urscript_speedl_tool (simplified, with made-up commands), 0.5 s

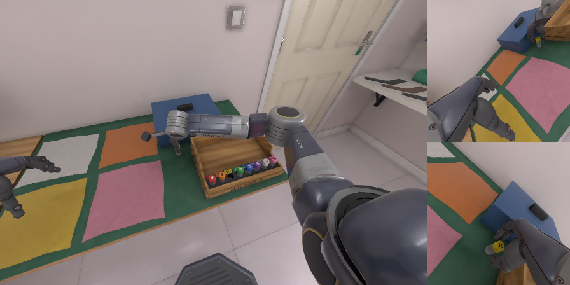R -161 501 453, 0 100 0, -38 0 92, 34, tips 15 22 124, 24 72 125, 6 71 125, -10 40 66, -21 39 60. L -441 362 183, 1 100 0, 2 0 -100, 96, tips 15 12 123, 21 -106 124, 4 -106 125, -13 -107 122, -28 -104 102. Base. Camera 555, 0 72 69, 100 0 0

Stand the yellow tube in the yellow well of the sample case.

right: speedl(in_tool([-0.001, 0.002, 0.005, 0.00, 0.00, 0.00]), a=5)
right: rq_move(193)
right: set_thumb([-0.001, 0.009, 0.000])
right: set_index([0.000, -0.018, 0.000])
right: set_middle([0.000, -0.010, 0.000])
right: set_ring([0.000, 0.000, 0.000])
right: set_little([0.000, 0.000, 0.000])
left: speedl(in_tool([0.000, 0.000, 0.000, 0.00, 0.00, 0.00]), a=5)
left: rq_move(0)
left: set_thumb([0.000, 0.000, 0.000])
left: set_index([0.000, 0.000, 0.000])
left: set_middle([0.000, 0.000, 0.000])
left: set_ring([0.000, 0.000, 0.000])
left: set_little([0.000, 0.000, 0.000])
set_base([0.000, 0.000, 0.000])
